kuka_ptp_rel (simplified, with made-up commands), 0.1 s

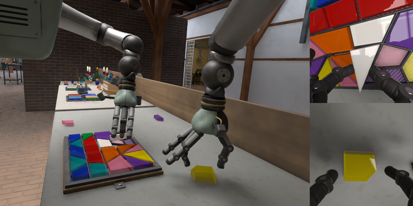R joints 92 45 -116 109 -66 -4 2, 458 -232 48, -4 2 -100, -87 49 4, 74, tips 0 -47 145, 23 98 133, 0 45 147, -23 103 129. L joints 81 29 -104 120 -64 -4 62, 333 25 64, -20 -24 -95, 41 86 -30, 18, tips 0 19 144, 23 -78 145, 0 -17 146, -23 -77 145. Torso joints 847. Base. Camera 69 -568 298, 54 82 -19, 84 -54 5

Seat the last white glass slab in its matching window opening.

R: GRIP(74.9)
L: PTP_REL {A1 0.19, A2 -1.04, A3 0.08, A4 -1.63, A5 -0.78, A6 2.11, A7 -0.38}
L: GRIP(3.0)
